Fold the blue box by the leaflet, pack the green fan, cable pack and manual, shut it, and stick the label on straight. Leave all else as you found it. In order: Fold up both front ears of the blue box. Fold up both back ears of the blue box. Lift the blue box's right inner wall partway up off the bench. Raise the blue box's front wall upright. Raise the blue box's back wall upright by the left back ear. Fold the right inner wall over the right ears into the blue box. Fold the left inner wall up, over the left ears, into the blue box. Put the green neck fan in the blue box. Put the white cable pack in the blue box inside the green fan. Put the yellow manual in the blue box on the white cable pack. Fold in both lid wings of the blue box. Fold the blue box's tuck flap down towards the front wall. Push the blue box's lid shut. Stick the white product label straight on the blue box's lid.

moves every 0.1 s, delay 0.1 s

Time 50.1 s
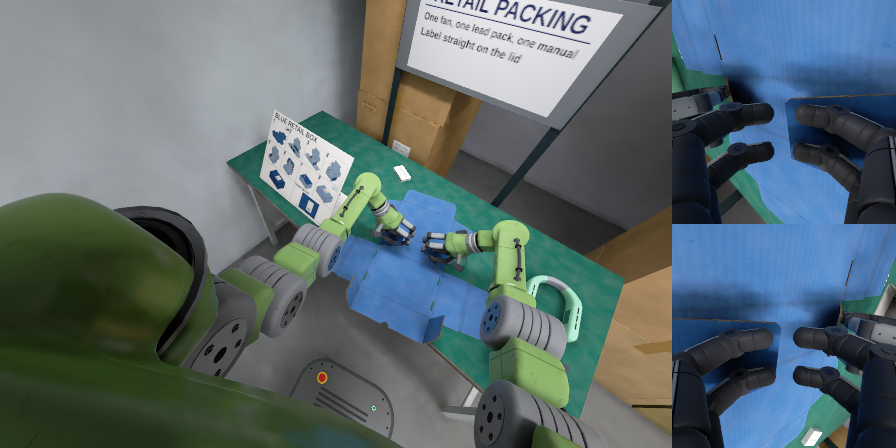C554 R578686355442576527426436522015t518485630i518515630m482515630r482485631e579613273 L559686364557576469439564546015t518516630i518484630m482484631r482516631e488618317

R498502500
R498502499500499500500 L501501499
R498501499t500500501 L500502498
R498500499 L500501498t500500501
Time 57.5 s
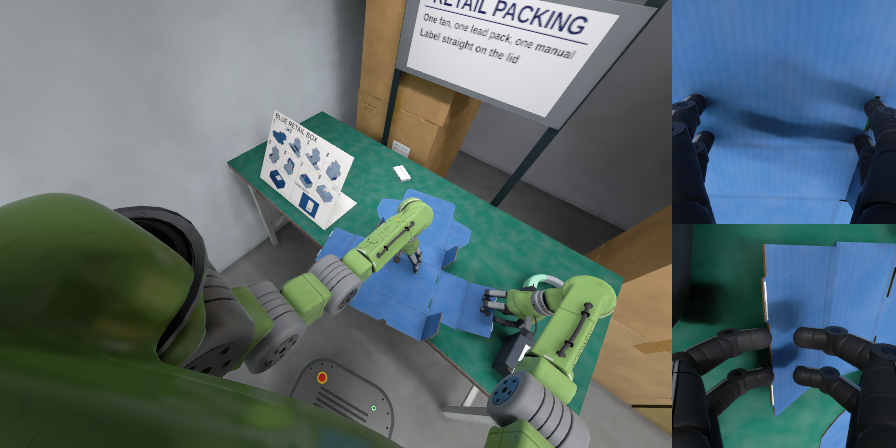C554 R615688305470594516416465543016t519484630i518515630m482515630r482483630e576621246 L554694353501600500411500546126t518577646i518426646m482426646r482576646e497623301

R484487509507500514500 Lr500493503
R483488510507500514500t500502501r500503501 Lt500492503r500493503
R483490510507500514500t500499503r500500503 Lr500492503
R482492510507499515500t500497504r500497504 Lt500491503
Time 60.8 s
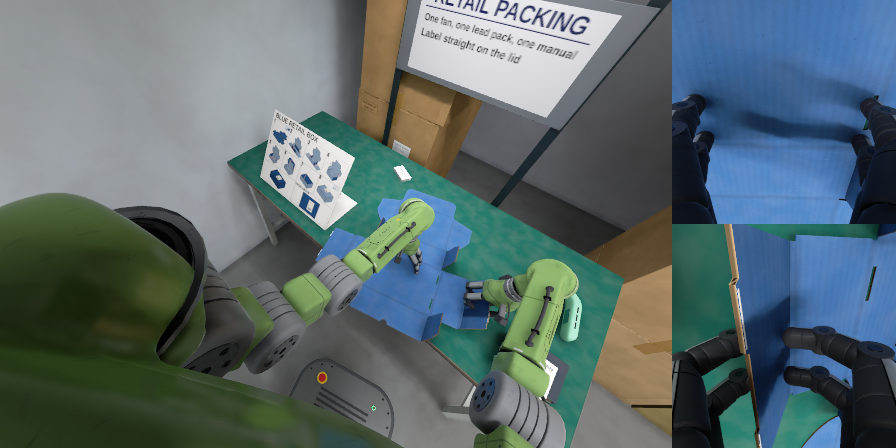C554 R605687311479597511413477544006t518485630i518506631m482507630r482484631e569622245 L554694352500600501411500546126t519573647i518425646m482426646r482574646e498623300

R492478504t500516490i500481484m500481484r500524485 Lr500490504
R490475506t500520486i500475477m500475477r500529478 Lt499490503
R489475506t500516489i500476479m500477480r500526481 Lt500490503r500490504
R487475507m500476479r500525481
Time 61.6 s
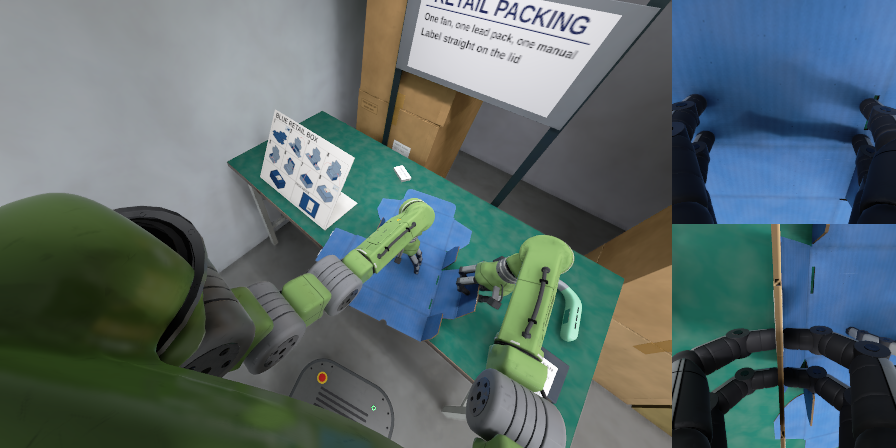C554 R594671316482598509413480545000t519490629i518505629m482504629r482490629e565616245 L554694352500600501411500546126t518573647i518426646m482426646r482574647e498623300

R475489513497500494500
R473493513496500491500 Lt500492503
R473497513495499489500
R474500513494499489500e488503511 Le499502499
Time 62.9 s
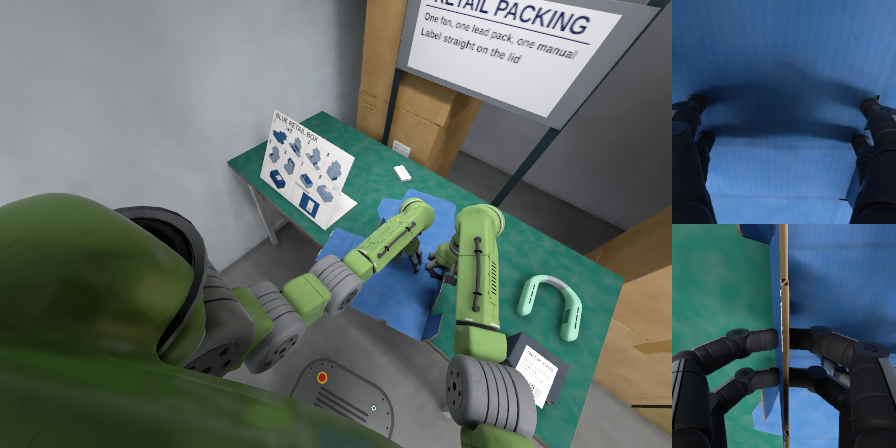C554 R578667325504600498411504546000t519490629i518505629m482504629r482490629e557614252 L554694352500600500411500546126t518573647i518426647m482426647r482574646e498623300

R506475491502500505500t500499500i500501500m500501500r500499500
R507465490503500505500t500498499i500502500m500502500r500499499 Lr500490504
R503471484503494504500t500498499i500502499m500502499r500499499
R496483476502482502500t500497499i500502499m500503499r500498499e495505478 Lt500494503e499502499
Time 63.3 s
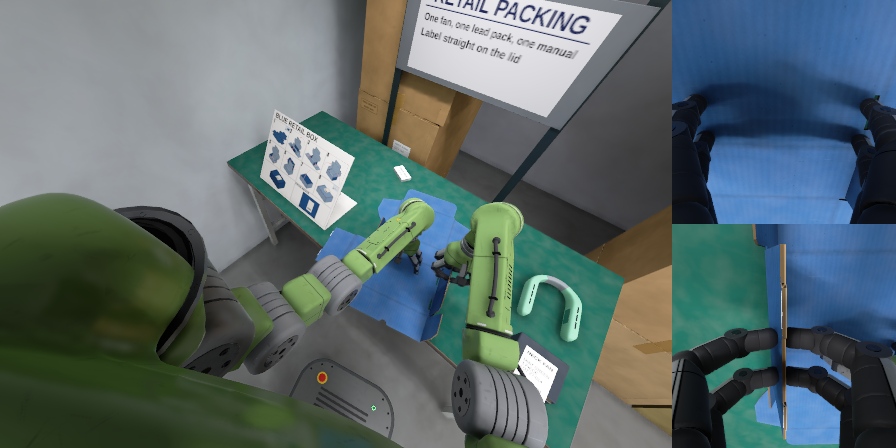C554 R579659322499600502411498546002t519489629i518506630m482506630r482488630e558611249 L554694352500600500411500546126t518573647i518426647m482426647r482574646e498623300

R488495469502471499500t500492500i500512500m500512500r500492500
R483503464503464496500t500487502i500517501m500518501r500486501
R479508463503461495500t500483502i500521501m500521501r500482502 Lt500494502
R476512465503460494500t500487502i500517501m500517501r500486502 Li500505502
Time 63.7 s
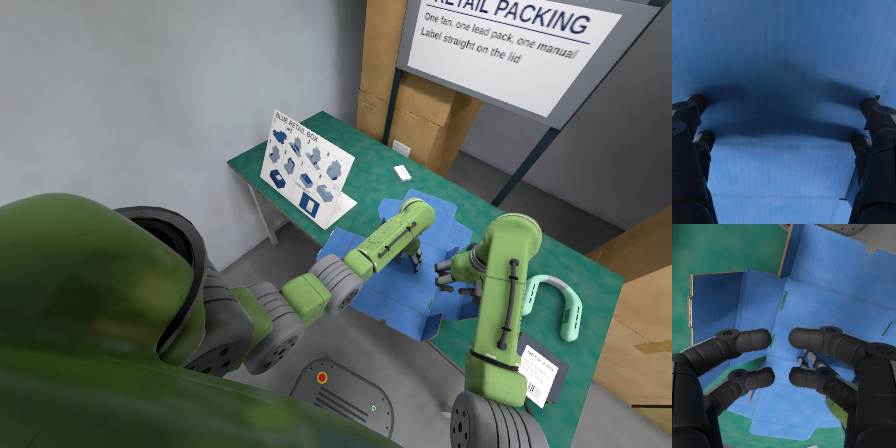C554 R576654310499600506401498512018t519481629i518515630m482515629r482482629e554614236 L555693352500600501411500546126t518573647i518426647m482426647r482574647e498623300

R474516470503461492500r500492500
R471521475503461491500i500505500
R469525479503461490500 Lt500495501r500491503
R469528482503461489500
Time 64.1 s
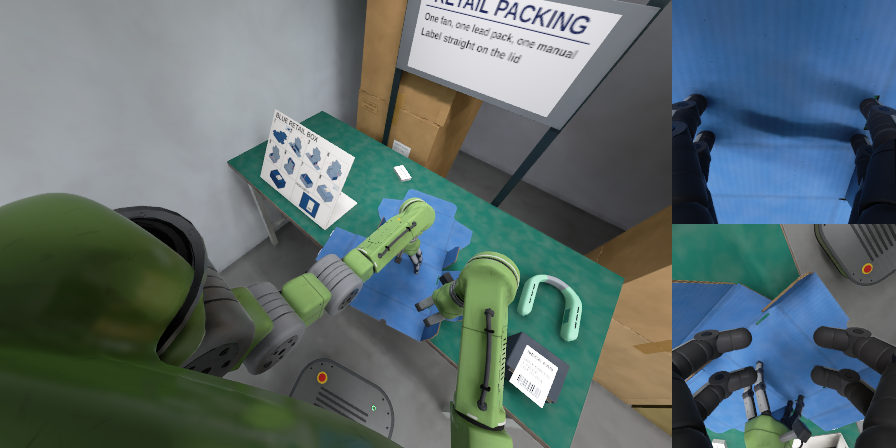C554 R565660297505599513410510457047t519468631i518531631m482531630r482469631e549623219 L555693352500600501411500546126t518573647i518426647m482426647r482573647e499623300

R475534488504465489500
R484543496505472491500 Lt500496502
R492546504504479493500
R499541508503486495500 Lm500504501
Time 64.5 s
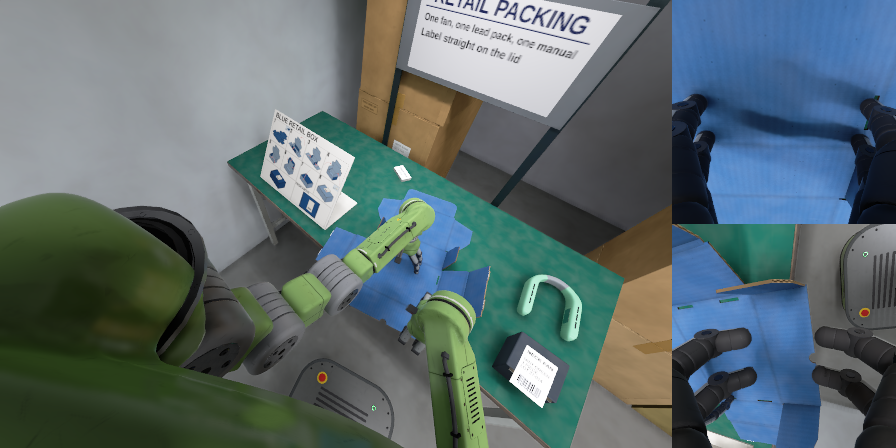C554 R555674292512597523444526421048t519468631i518531631m482531630r482468630e550631204 L555693353501600501411500546126t518573647i518426647m482426647r482574647e498623300

R501528507502493497500 Lr500491503
R502514504
R501504502501499500500 Lt501496501i500504502m500503501
hold
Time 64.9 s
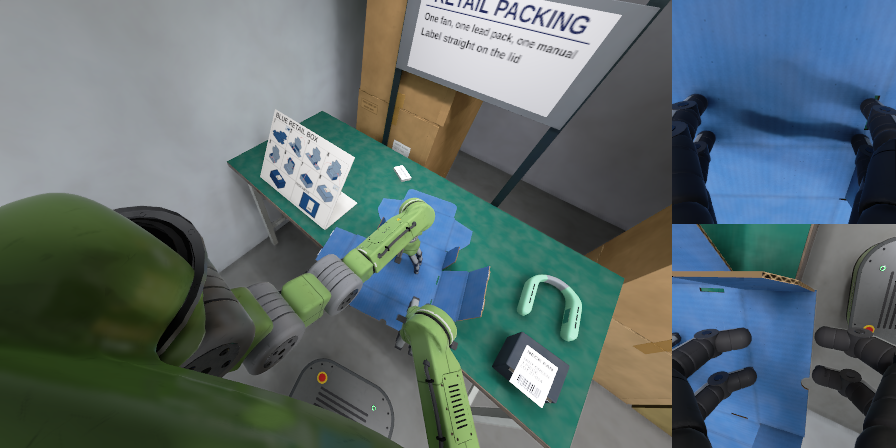C554 R554686295514595527456531415048t519468631i518531631m482531630r482468630e551634202 L555693352500600501411500546126t518574647i518426647m482427647r482574647e498623300

Lr500492503
R500500501 Lt500497501
R499506501501501499500 Li500504501
R498517500505501497500
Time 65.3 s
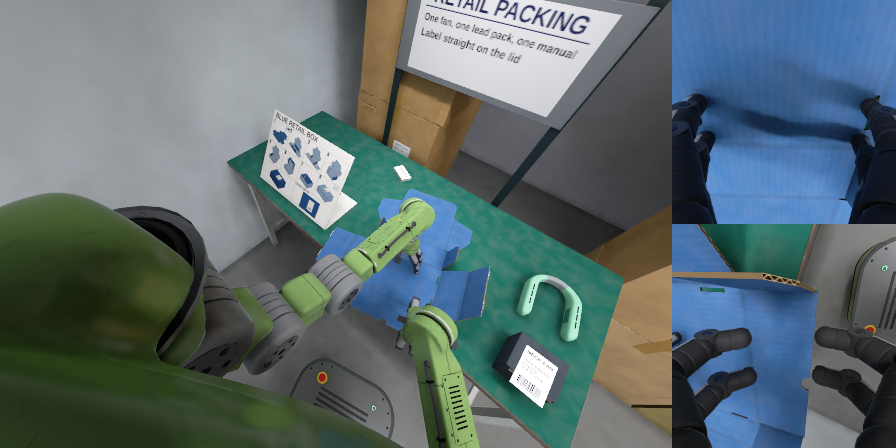C554 R554686295514595528457531415048t519468631i518531631m482531630r482468630e551634201 L555693352501600501411500546126t519573647i518426647m482427647r482574647e498623300

R498525499507501497500
R499527499507501497500
R500523502506500497500 Lm500502501
R502517504
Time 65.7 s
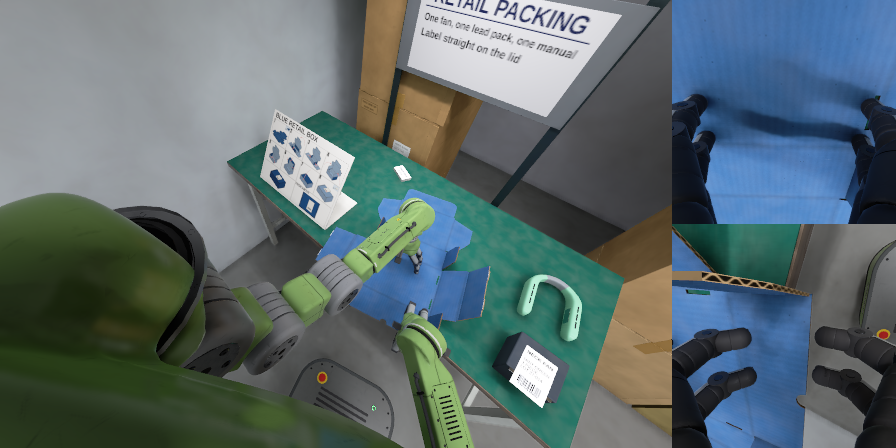C554 R553694295519592535457539419048t519468631i518531631m482531630r482468630e553635197 L555693352501600501411500546126t518574646i518427647m482427647r482574647e498623300

R504510506501500500500
R505504510 Lr500492502
R504498510 L497513498
R503492506 L495513499499500500500i500503501
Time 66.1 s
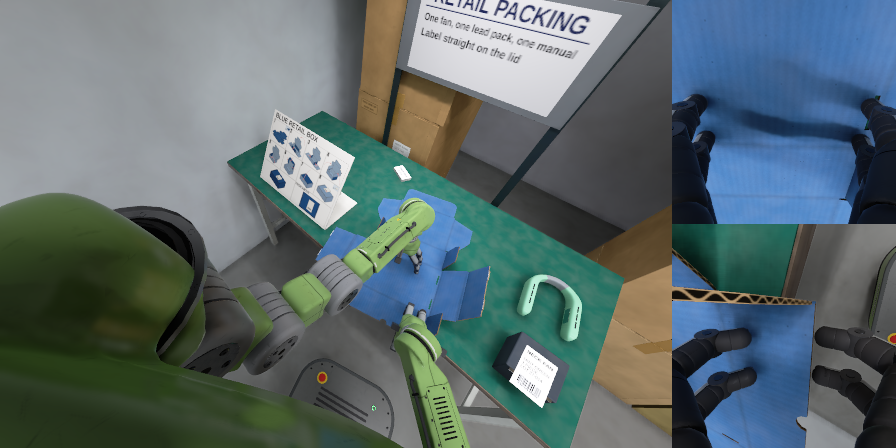C554 R555699297520591538457542420048t519468631i518531631m482531630r482468630e552636198 L555693352501600501411500546126t518574646i518426646m482426647r482574647e498623300

R503486505 L494513500499501500500i500503502
R504483508 Lr500492503
R505482511499500500500m500499500 Lt500497502
R506480514498500500500 L496513499499500500500i500505502r500493503
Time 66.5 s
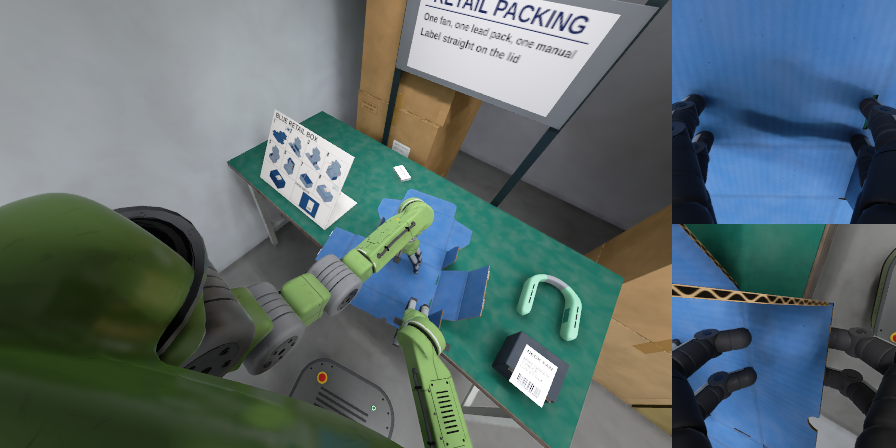C554 R556695299520591538457542420048t519468631i518532631m482533631r482468630e551636200 L554693353500600501412500547126t519573647i518425646m482425646r482573646e498623301

R507480517497500501500
R508481519497500502500i500496499m500496499 Li500506502r500494503
R508485520495500503500 Lm500504502r500495502
R509490521493500504500i500495499m500495499 Lt500499500
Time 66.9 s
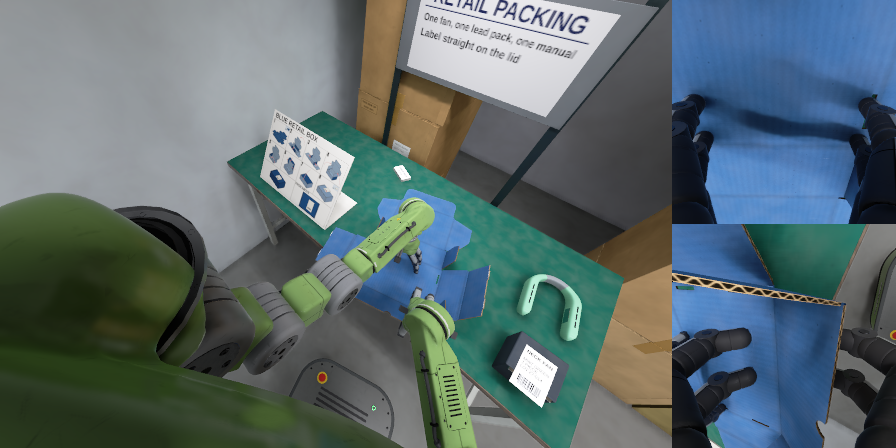C554 R559687304518592535457539419051t519468631i518535631m482535631r482468630e550636207 L554693353500600501411499546126t519572648i518425646m482425646r482572647e498623301

R508494518493500503500i500494499m500494499
R504497511 Li500507503m500505502r500496502
R501499505i500494499m500494499 Lt499500500
hold
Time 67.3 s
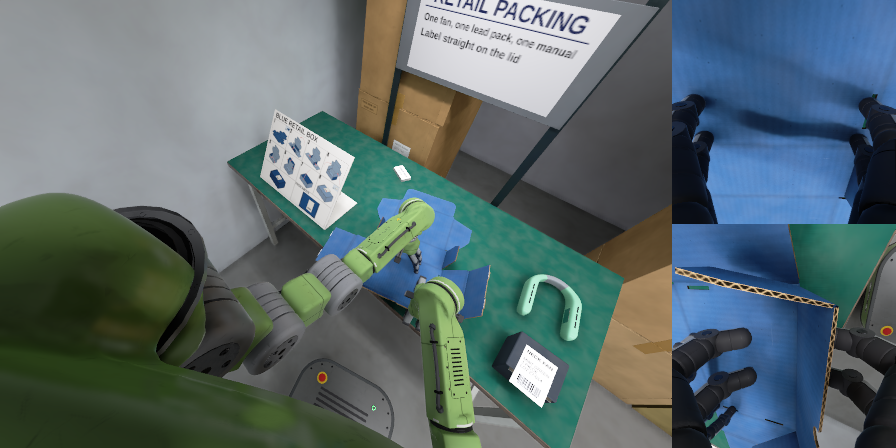C554 R561684309515595527456531416049t519468631i518533631m482533631r482468630e549636217 L554693353500600501411499546126t519572647i518425646m482425647r482572647e498623301

R500500503500501501500 Lt499500500r500496501
Li500507502r500496501
Ri500496499m500496499 Lt499500500r500497501
R501501505496500502500t500496505i500503507m500503507r500494508 Lm500505501
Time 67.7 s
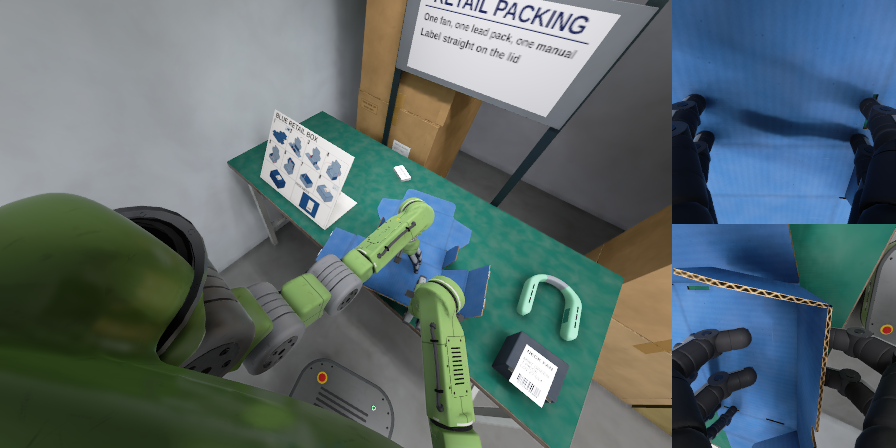C554 R561684310514595527455531416047t519468631i518531631m482531631r482468630e549636217 L554693353501600501411500546126t519573647i518425647m482426647r482573647e498623301

R503503509490500505500t500492512i500511517m500510517r500489516 Lr500497501
R505504512485500507500t500487515i500511517m500510517r500491514 Li500507503
R506504512484500508500i500513513m500512513r500492509
R507505512486500508500i500506506r500496503
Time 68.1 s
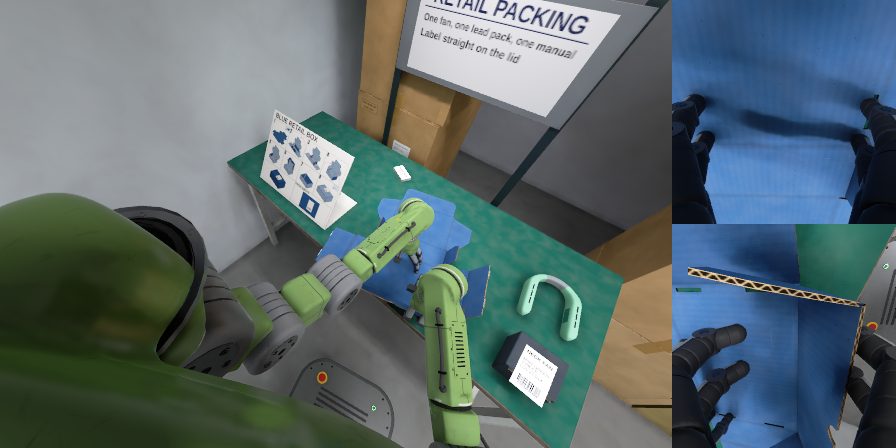C554 R562685311509598516454518413067t519460642i518543645m482543645r482458644e549635226 L554693353501600501411500546126t518573647i518426646m482426646r482574647e498623301

R508508511489500506500t500498501 Li500508503m500504502
R505511510493500503500m500498501
R499513509i500496500m500496500 Lr500497501
R493514508i500495499m500495499
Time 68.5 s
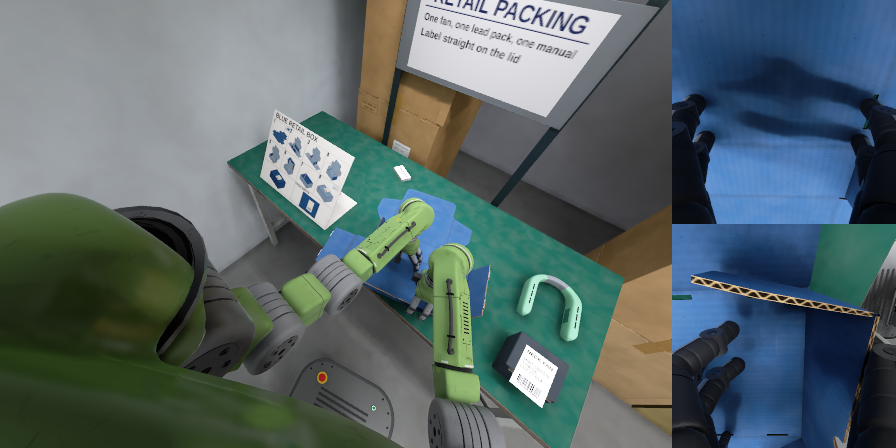C554 R565687315500600501453501412082t519454647i518552650m482551650r482454647e552633239 L554693353501600501411500546126t518573647i518425646m482426647r482573647e498623301

R489514508i500494498m500495499
R487513508i500495498m500495498 Lt499499501r500497501
R489513507i500497498m500496498 Li500508503
R491513505i500498498m500497498 Lr500498501
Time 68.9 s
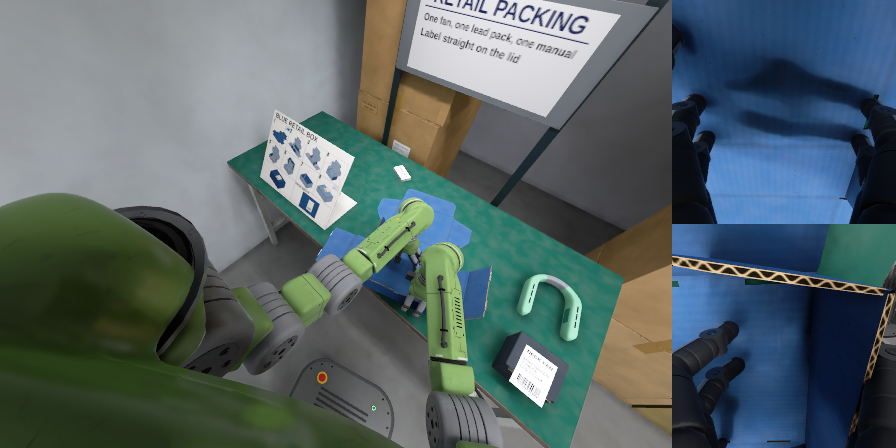C554 R562691317500600500454500411077t519454647i518547649m482547649r482454647e551633241 L554693353501600501411500546126t518573647i518426646m482426647r482574646e498623301

R494513503i500499498m500499498
R496514501 Lm500503502
Ri500499499
R497513501497500501500 Lt500499500
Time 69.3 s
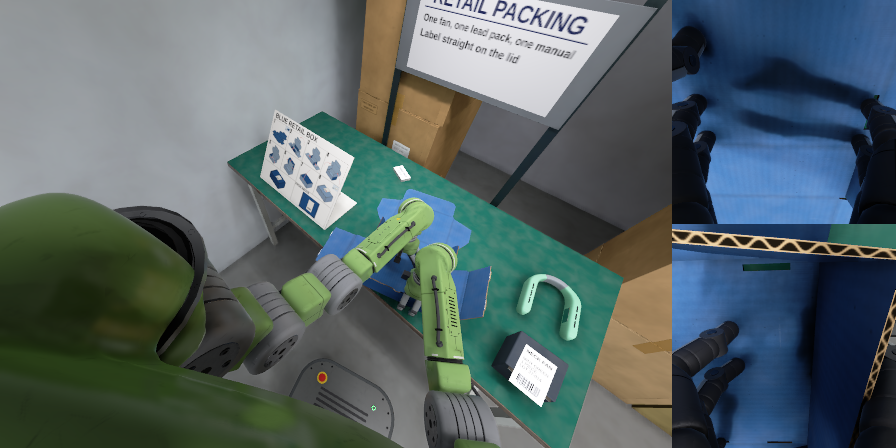C554 R559693319501600502453503412076t519454647i518546646m482545646r482454646e551634242 L554693354501600501411500546126t518574647i518426647m482427647r482574646e498623302

Ri500499500 Li500508503m500503501
R497513500t499500500r500500502
Rm500499500 L495512499t500497501i500507502m500503500r500496501
R497513500i500500501m500500501e500500503 L494500500t500492500i500509500m500508499r500492500e497505498
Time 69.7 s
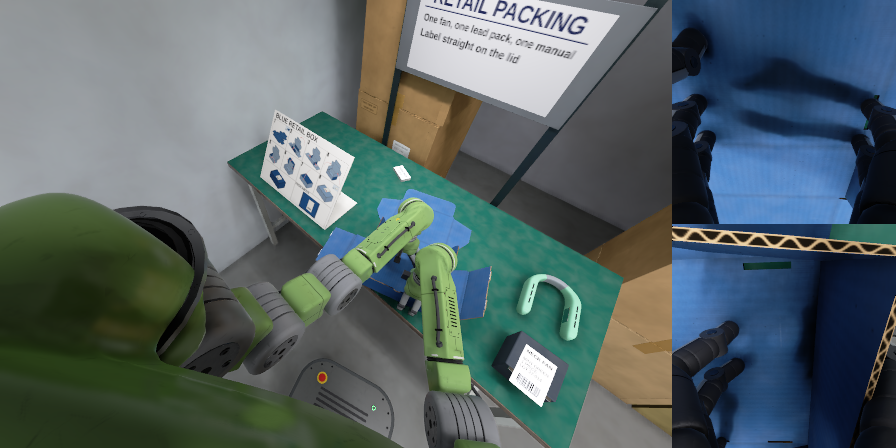C554 R560693319501600503453503412075t519454646i518545646m482545646r482454646e551634242 L554693354501600501411500546126t518574647i518426647m482427647r482574647e498623301

L493484500t500488500i500512500m500511499r500488500e496502498
Rr500499502 L493464503498497498500t500489500i500511500m500511500r500489500e494497499
L493449505496492495500t500492499i500510499m500511499r500489499
Ri500498501 L487451506491483490500t500494500i500511500m500512500r500489500
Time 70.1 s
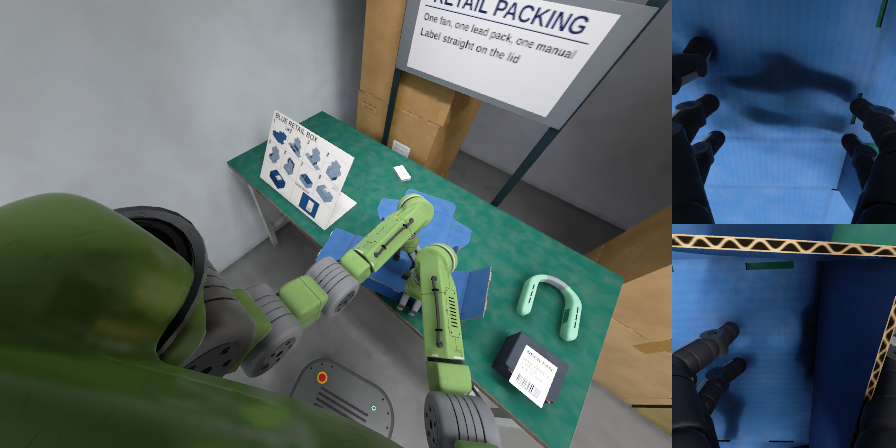C554 R559694319501600503453503412077t518454646i518547646m482547646r482456646e551633241 L552687353501600500411501545109t518563647i518438647m482437647r482563647e496624300

L482458509486474485500t500495500i500511500m500512500r500489500
Ri500498501r500497502 L484471513481468483500t500494500i500511500m500511500r500489500
Rm500498501r500497503 L489483515478467483500t500493500i500504500m500505500r500495500
Ri500498501r500497503 L494493517475467483500t500492500i500504500m500504500r500495500
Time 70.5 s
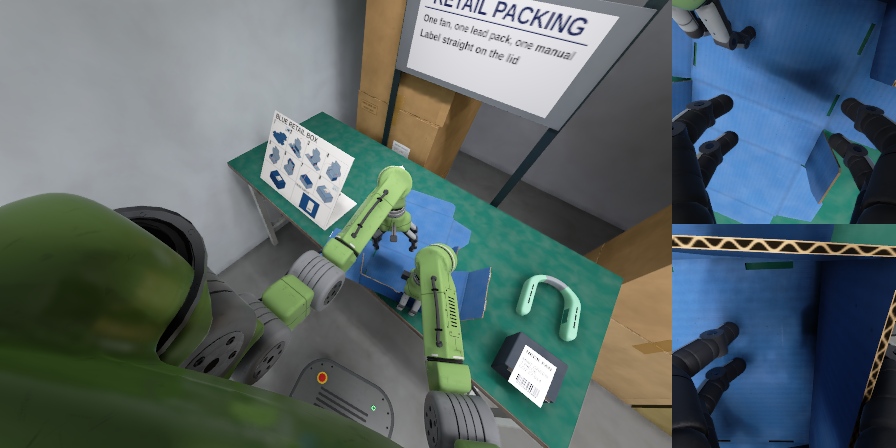C554 R559694319501600503453503412077t518454647i518547646m482547646r482455646e551634242 L548671355518598489404520519092t518557647i518448647m482449647r482552647e488620303

Rr500496503 L497499518475468484500t500497500i500501500r500499500
L499502518474468484500t500490500i500522498m500522498r500478498
Rm500498500 L500503518474469484500t500501500i500501500m500501500r500499500
Ri500497501r500495502 L500505517475469484500t500497500i500499500
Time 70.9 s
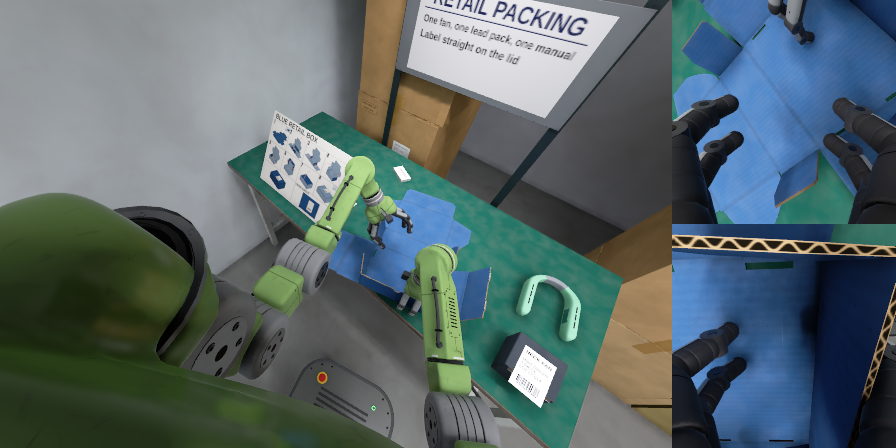C554 R559694319501600503453503412077t518454647i518547647m482547647r482456647e551634241 L547668361549583473415538464080t518549647i518453647m482454647r482546647e481618310

L500505517475469484500
Rm500497500r500494502 L500506516475469484500
Rr500494501 L501506516475468484500
L502509516475468484500
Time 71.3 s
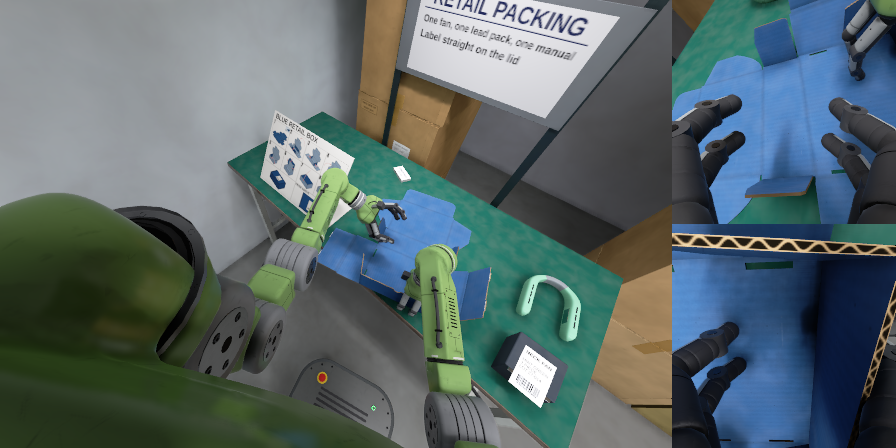C554 R560694319501600503453503412077t518454647i518546647m482546647r482455647e551634241 L548668368580555477455529415074t518546647i518456647m482455647r482545647e475621311

Rm500499500r500493501 L502513515476470485500
L502522514483478489500
L503529510491487494500
Rm500501500 L503522506497495497500
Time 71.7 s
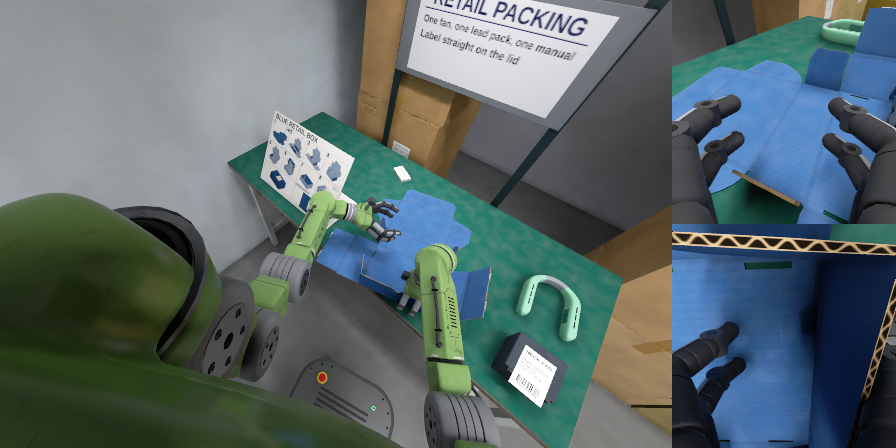C554 R560694319501600503453503412076t518454647i518546647m482544647r482455647e551634241 L550673375594533498497503400074t518545647i518455647m482455647r482545647e472627306

L502511503
Rr500493501
Ri500498500
hold
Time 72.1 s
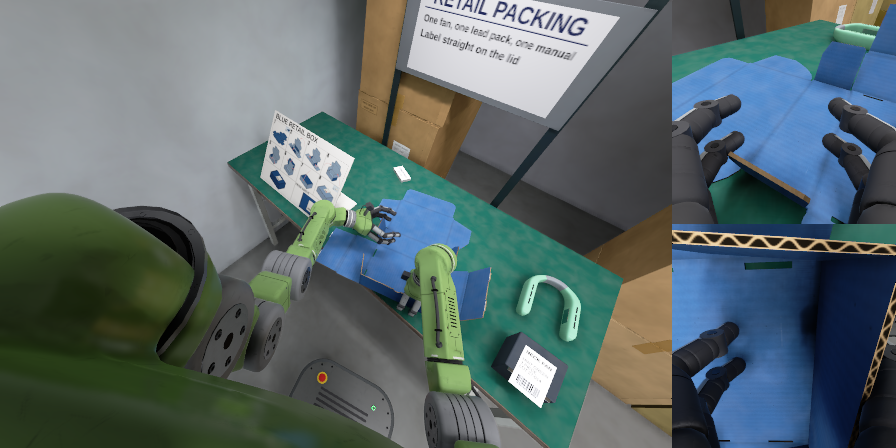C554 R560694319501600503453503412076t518454647i518546647m482545647r482455646e551634241 L550678376595531501501500400074t518545647i518455647m482455647r482545647e472628308

hold
Rr500493502
Rm500501500 L501502503
Rr500492502
L501502503
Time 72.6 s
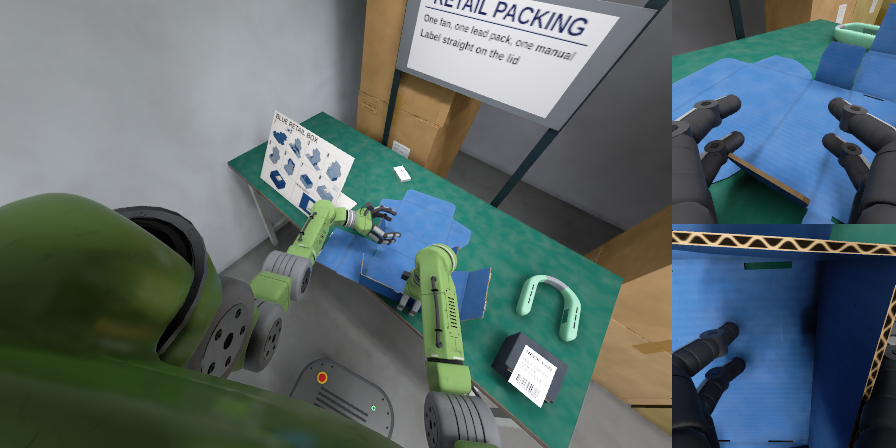C554 R560694319501600503453503412076t518454647i518546646m482546647r482455646e551634241 L550678376595531501501500400074t518545647i518455647m482455647r482545647e472628308

Ri500498501
hold
L500502501
Rr500491501 L501508502499499500500
